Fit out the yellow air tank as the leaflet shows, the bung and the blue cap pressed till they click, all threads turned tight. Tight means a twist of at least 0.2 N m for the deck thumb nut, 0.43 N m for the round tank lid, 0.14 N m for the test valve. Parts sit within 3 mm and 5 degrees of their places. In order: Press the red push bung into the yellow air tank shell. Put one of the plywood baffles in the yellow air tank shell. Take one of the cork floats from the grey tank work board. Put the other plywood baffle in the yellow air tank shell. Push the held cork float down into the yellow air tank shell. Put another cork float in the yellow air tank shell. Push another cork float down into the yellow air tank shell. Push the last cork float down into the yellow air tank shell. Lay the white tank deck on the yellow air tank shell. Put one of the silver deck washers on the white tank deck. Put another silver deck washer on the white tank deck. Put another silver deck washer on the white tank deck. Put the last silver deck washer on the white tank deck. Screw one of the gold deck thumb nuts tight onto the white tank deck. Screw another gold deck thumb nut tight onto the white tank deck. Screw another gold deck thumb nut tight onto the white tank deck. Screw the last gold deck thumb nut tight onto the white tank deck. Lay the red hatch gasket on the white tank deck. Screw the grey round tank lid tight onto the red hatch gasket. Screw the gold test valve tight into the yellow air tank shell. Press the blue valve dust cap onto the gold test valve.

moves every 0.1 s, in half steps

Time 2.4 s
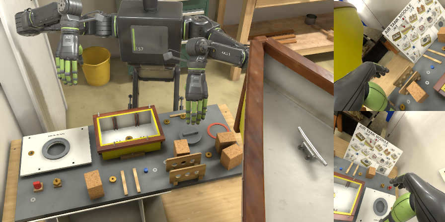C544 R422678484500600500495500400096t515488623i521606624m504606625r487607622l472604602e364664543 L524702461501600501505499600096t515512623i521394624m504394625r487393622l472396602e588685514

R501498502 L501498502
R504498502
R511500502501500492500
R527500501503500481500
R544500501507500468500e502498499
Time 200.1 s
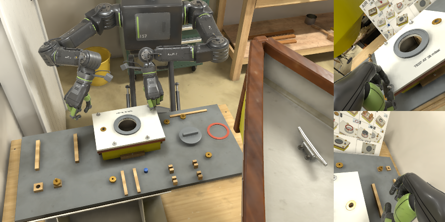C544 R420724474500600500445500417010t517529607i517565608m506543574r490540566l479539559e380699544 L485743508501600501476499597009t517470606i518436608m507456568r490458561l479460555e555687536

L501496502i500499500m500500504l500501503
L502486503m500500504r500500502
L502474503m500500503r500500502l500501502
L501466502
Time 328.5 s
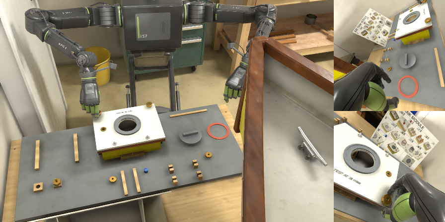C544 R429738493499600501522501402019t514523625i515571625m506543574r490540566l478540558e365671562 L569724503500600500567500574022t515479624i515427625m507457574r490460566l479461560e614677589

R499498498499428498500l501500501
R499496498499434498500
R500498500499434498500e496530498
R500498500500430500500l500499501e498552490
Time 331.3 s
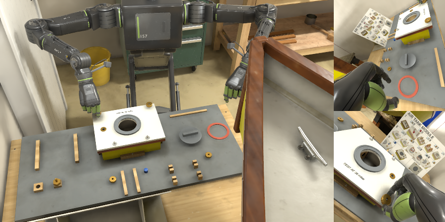C544 R429738493500600501526501403009t514530624i516563625m507543565r491541557l479540552e362684563 L569724503500600500567500574022t515479624i515427625m507457574r490460566l479461560e614677589

R501498504498594501500
R502498503500606500500e553490429
R502498503500610500500m500501499r500501499l500501499
R501498502500610503500
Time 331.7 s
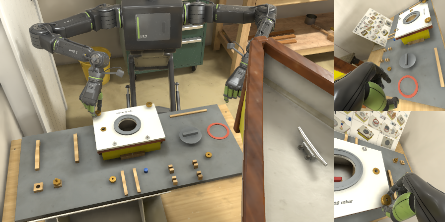C544 R429738493502600501453501412010t514529624i516563625m507545563r490542557l478542551e372683551 L569724503500600500567500574022t515479624i515427625m507457574r490460566l479461560e614678589

R502498503500612503500e581494424
R504498502501612502500e585468433
R504498502501612502500e584446446
R501498502501610502500t505512497r500501500e585438458
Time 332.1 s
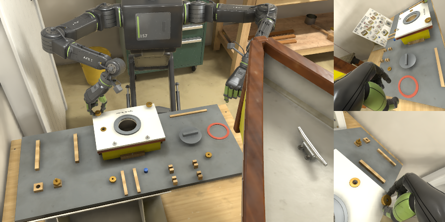C544 R430739493501600500403501474010t512529624i516563625m507545563r490542556l478542551e389677537 L569724503500600500567500574022t515479624i515427625m507457574r490460566l479461560e614677589

R501498504501598502500e573444471
R501498504501578502500e560456481
R500498500500550500500t507512497e539470490
R499496498500520500500
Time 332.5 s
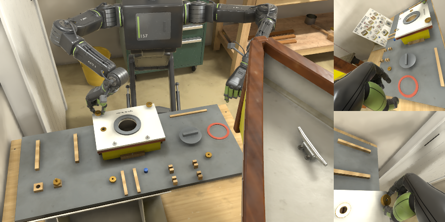C544 R430739494500600500405500531009t511530624i516563625m507545563r490543556l478542551e401668533 L570724503500600500567500574022t515479624i515427625m507457574r490460566l479461560e614677589

hold
R498498497t509511497
hold
Rt506510498i501490497
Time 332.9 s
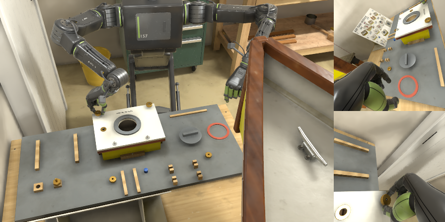C544 R430739494500600501405500532009t514530624i516563625m507545563r490543556l478542551e401667533 L570724503500600500567500574022t515479624i515427625m507457574r490460566l479461560e614677589

R497498495498488501500t502505499i500495499
R495498493500470500500t499500500i500501500
R495498493502450499500t499497500i500502500
R495498496506430498500t500495500i501504500
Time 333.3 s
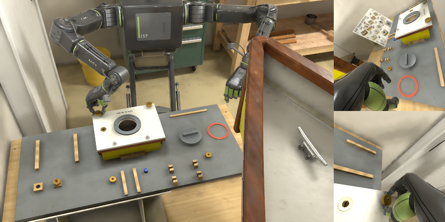C544 R430738493500600502401500512012t513528624i515566626m507545563r490543556l478542551e399666534 L570724503500600500567500574022t515479624i515427625m507457574r490460566l479461560e614677589

R498498497516418501500t501494500i500506500m500500502r500499502l500499501e480486514
R500498497525416507500t502495500i500506500m500498507r500498506l501498505
R502498496535418515500i500505500m500498508r500499504l500498504
R505500497542418525500i500501500m500499507r500497504l501498504e526490492
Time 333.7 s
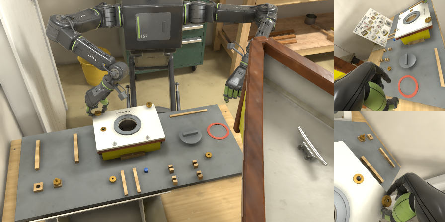C544 R430738493490598518412500452020t514522624i515572625m507543569r490541561l478540555e397664536 L569724503500600500567500574022t515479624i515427625m507457574r490460566l479461560e614677589

R509502496539430531500t501500500m500500505r500498504l501498503
R509502499531448534500l501499503
R507502500528456534500i500499500
R506502501526458533500r500501502l500500501
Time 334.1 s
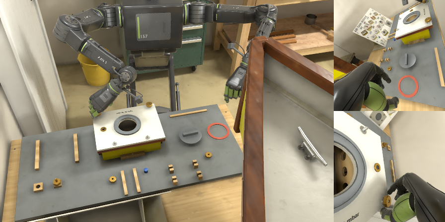C544 R431739492456584531442499419020t515522624i515572625m507543574r490539564l479538558e406663532 L570724503500600500567500574022t515479624i515427625m507457574r490460566l479461560e614677589

R505504504525460539500l500500501
R506506505522460546500e566500483
R507504503514472534500l500501501
R501500502506488515500
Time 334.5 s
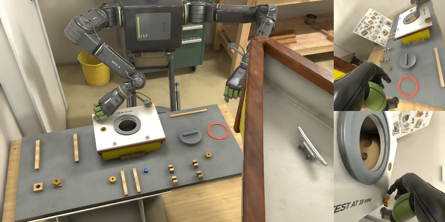C544 R431739492426562526466500406020t515522624i515571626m507543574r490540566l479539559e418663529 L570724503500600500567500574022t515479624i515427625m507457574r490460566l479461560e614677589

R497498502
hold
hold
hold
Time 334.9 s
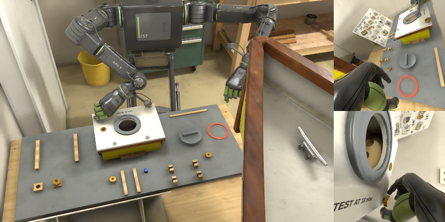C544 R431739492425561526467500406020t515522624i515571626m507543574r490540566l479539560e419663529 L569724503500600500567500574022t515479624i515427625m507457574r490460566l479461560e614677589

R501498504499484498500
R501496509499464498500
R498496511499448498500
R498498514500436500500e438492519
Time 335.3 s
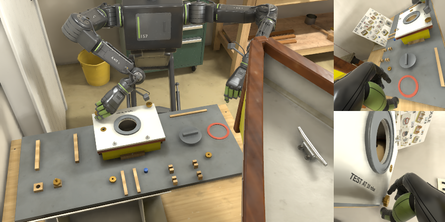C544 R431738493422562507490500400020t515522624i515571626m507543574r490540566l479539560e414660531 L570724503500600500567500574022t515479624i515427625m507457574r490460566l479461560e614677589

R498500514500430500500e411516523
R496500512500430500500e392532531
R495498511500442500500e400538535
R494498509499456498500e416534537
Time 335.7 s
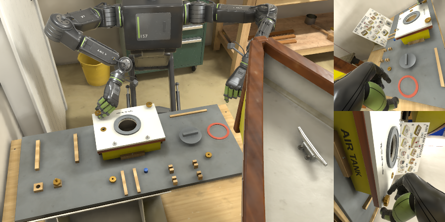C544 R431738494428562469539500408020t515522624i515571626m507543574r490540566l479539560e393665538 L569724503500600500567500574022t515479624i515427625m507457574r490460566l479461560e614677589

R496498505499476498500e453524523
R498498504500492500500
hold
hold
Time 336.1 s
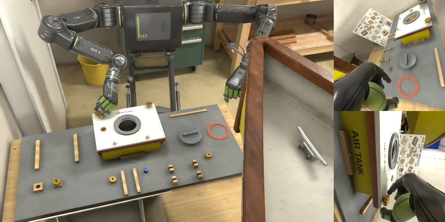C544 R431738494432562461549500413020t515522624i515571626m507543574r490540566l479539560e387668541 L569724503500600500567500574022t515479624i515427625m507457574r490460566l479461560e614677589

R498500501
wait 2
R498498501
R497498500
hold
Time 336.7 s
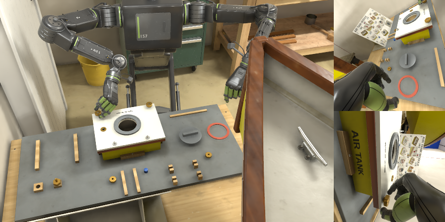C544 R431739494431562462549500413020t515522624i515571626m507543574r490540566l479539560e387668541 L569724503500600500567500574022t515479624i515427625m507457574r490460566l479461560e614677589

hold
hold
hold
R497496500498500501500t500504501i500495500e491512501
hold
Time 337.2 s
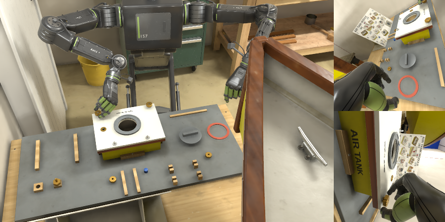C544 R431738493431561461549500413017t515524624i515569626m507543574r490540566l479539560e386669541 L570724503500600500567500574022t515479624i515427625m507457574r490460566l479461560e614677589

Rt500504500i500494500
Rt500506500i500494500
Ri500494500
Rt500502500i500499500
Rt501518494i503481493m499500499r500500499l500500499
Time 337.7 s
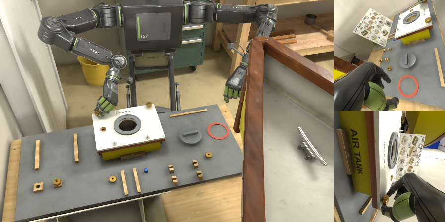C544 R431738493431561461549500413011t515528625i515564626m507543574r490540566l479539560e386669541 L570724503500600500567500574022t515479624i515427625m507457574r490460566l479461560e614677589

Rt504536484i507464482m500500497r500500497l500500497
Rt506547473i510455470l501500497
R500498503500508500500i510456471m500500497r500500497e507512493
R500498500500518500500i510455471m500500497r500500497l501501498
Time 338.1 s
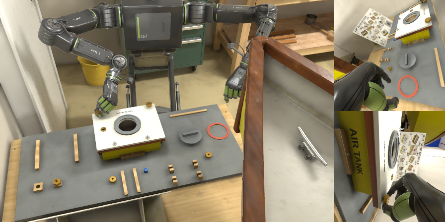C544 R431738494430561464545500411007t515532624i515564625m507543570r490540562l479539556e386670540 L569724503500600500567500574022t515479624i515427625m507457574r490460566l479461560e614677589

R502498496500526500500m500500497l500500498
R504498495500530500500t507543475i511452470m500500497r500500497l500500498
R504498495499532498500m500500497l500500498
R502498496499532498500m500500497r500501497l500501498
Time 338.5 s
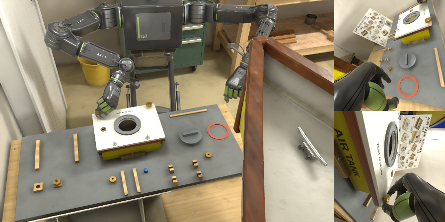C544 R431738493424562480524499403007t515532624i515564625m507543566r490540559l479540554e393673536 L569724503500600500567500574022t515479624i515427625m507457574r490460566l479461560e614677589

R502498496500530500500
R502498496500526500500m500501498r499501498l500501498
R500498497500516500500
R502498499
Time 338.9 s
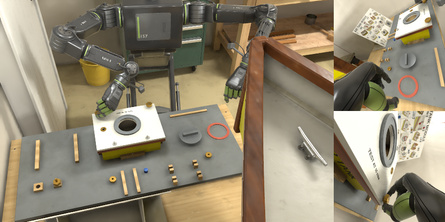C544 R431738493422562492510500400007t515532624i515564625m507544564r490541557l478541552e398675533 L569724503500600500567500574022t515479624i515427625m507457574r490460566l479461560e614677589

Rm500501499r500501499l500501499
hold
hold
R502498499500508500500
R502498499499516498500
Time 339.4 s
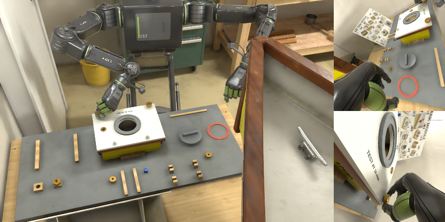C544 R431738493421561495506500400008t515532624i515564625m507545563r490542556l478542551e399675532 L569724503500600500567500574022t515479624i515427625m507457574r490460566l479461560e614677589

R502498499499520498500e520500491
R500498497500522500500e529490489
R500498497500522500500e532488490
R500498497500518500500
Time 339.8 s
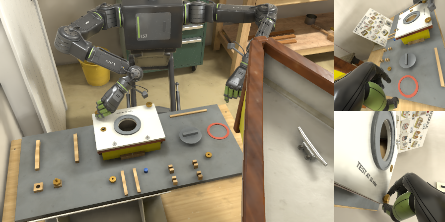C544 R431738493422562507491500400008t514532624i515564625m507545563r490542556l478542551e404674530 L570724503500600500567500574022t515479624i515427625m507457574r490460566l479461560e614677589

R500498500500512500500
R500498500
Re504492499
hold
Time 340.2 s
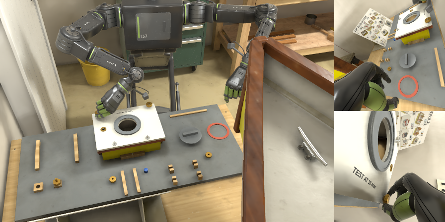C544 R431738493422562510487500401008t514532624i515565625m507545563r490542556l478542551e406673530 L569724503500600500567500574022t515479624i515427625m507457574r490460566l479461560e614677589

hold
hold
R500498500500508500500
R499498498500516500500e523496494
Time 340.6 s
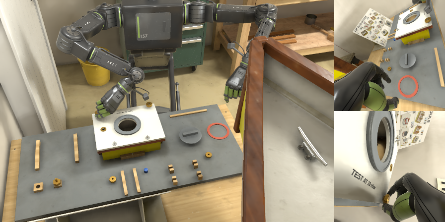C544 R431739493422561513484500401008t514532624i515565625m507545563r490542556l478542551e406673530 L569724503500600500567500574022t515479624i515427625m507457574r490460566l479461560e614677589

R499498498500520500500e530486494
R499498498499522498500e528484495
R499498498499522498500e528488495
R499498498500518500500
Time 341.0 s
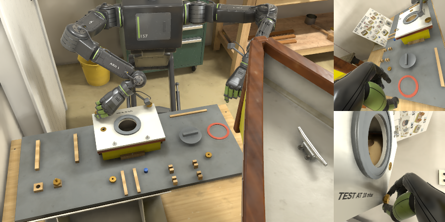C544 R431739493425562524469499405008t514532624i515565625m507545563r490542556l478542551e412670529 L570724503500600500567500574022t515479624i515427625m507457574r490460566l479461560e614677589

R500498500502512499500
hold
hold
R500498503500500500500
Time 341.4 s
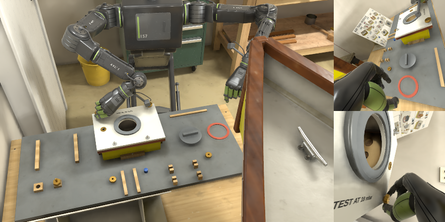C544 R431739493426562527466500406008t514532624i515565625m507545563r490542556l478542551e413671528 L569724503500600500567500574022t515479624i515427625m507457574r490460566l479461560e614677589

hold
hold
R497498500500510500500e515498497
R496498498500520500500e524494496
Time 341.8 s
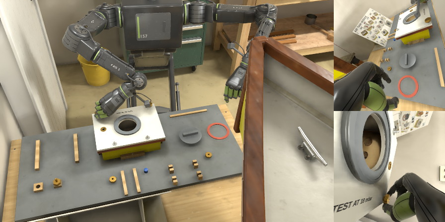C544 R431739493427562530462499407008t514532624i515565625m507545563r490542556l478542551e414670528 L569724503500600500567500574022t515479624i515427625m507457574r490460566l479461560e614677589

R498498497500524500500t509543475r500501500e527494496
R498498497500522500500
R500496497499514498500
hold
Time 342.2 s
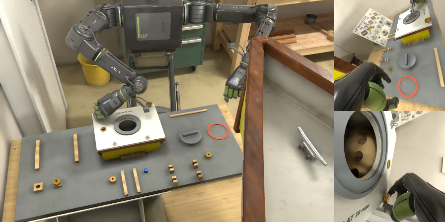C544 R430739493431562539450499413007t514533623i515564625m507545563r490543556l478542551e417670528 L569724503500600500567500574022t515479624i515427625m507457574r490460566l479461560e614677589

hold
R498498501
hold
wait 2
R502498499t505527488i506468486
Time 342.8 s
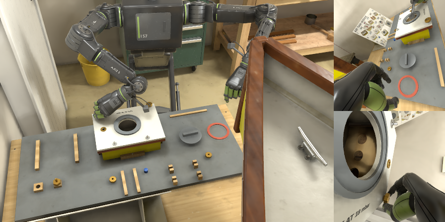C544 R430739494431562539450499413007t515533623i515564625m507545563r490543556l478542551e417670528 L570724503500600500567500574022t515479624i515427625m507457574r490460566l479461560e614677589

Rt501505499i501494499
Rt500499500i500502500
Rt500497500i500504500
Rt501492500i500507500m500500502r500499501l500499501
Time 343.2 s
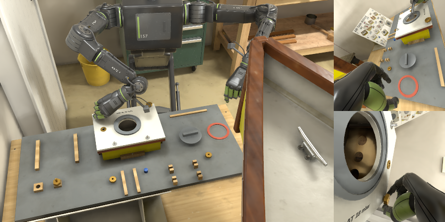C544 R431739493431562539451499413012t514529624i515568625m507545563r490543556l478542551e417670528 L570724503500600500567500574022t515479624i515427625m507457574r490460566l479461560e614677589

Rt501491500i500508500m500499505r500498504
Ri500504500m500498507r500499503l501498505
Rt500498500i500499500m499499507r500499507l501499503
R498498501500498500500m499500506r500499505l501499506
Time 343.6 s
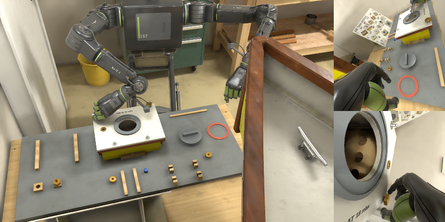C544 R431739493431562538451499413021t515522624i515572625m506543571r490541562l479540555e417670527 L570724503500600500567500574022t515479624i515427625m507457574r490460566l479461560e614677589

R501498502500492500500r500499505
R503496500500486500500t500500501m500500502l500499504
R502496503500480500500
R502498506500470500500l500500501
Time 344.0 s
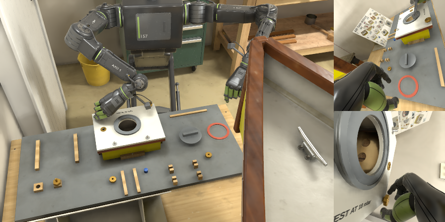C544 R432738493427562529462499407021t515522625i515572625m506543574r490540566l479539560e416669528 L570724503500600500567500574022t515479624i515427625m507457574r490460566l479461560e614677589

R500500510500458500500
R497500509500454500500
R499498508500458500500e475478513
R500498507500470500500
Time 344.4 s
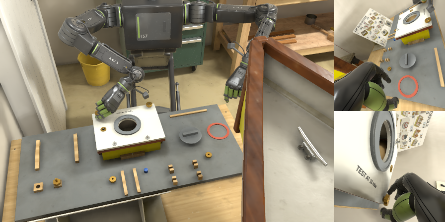C544 R432738493421561505493499400021t515522625i515572625m506543574r490540566l479539560e411665530 L569724503500600500567500574022t515479624i515427625m507457574r490460566l479461560e614677589

R499498506500486500500
hold
hold
R496498498
